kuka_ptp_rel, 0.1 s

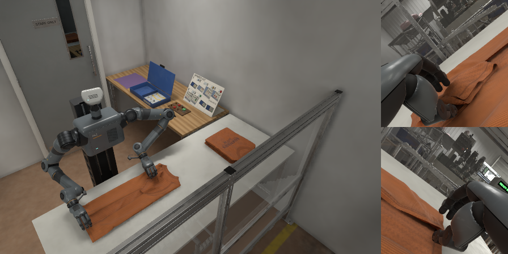R joints -31 29 -2 128 1 -24 27, 480 -342 836, 57 1 -82, 82 -1 57, 32, tips 17 22 124, 26 72 124, 6 71 124, -14 68 121. L joints 38 80 -97 141 -40 -72 114, 415 145 846, 49 -4 -87, -86 8 -50, 36, tips 17 -20 123, 26 -73 125, 6 -73 125, -15 -72 121. Torso joints 600. Base. Camera 1478 -474 2195, -58 54 -60, 67 74 2

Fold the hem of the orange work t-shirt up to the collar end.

R: GRIP(31.7)
R: SET_index({index_x -0.1, index_y -1.2, index_z 0.6})
L: GRIP(36.7)
L: SET_thumb({thumb_x -0.3, thumb_y -1.5, thumb_z 0.0})
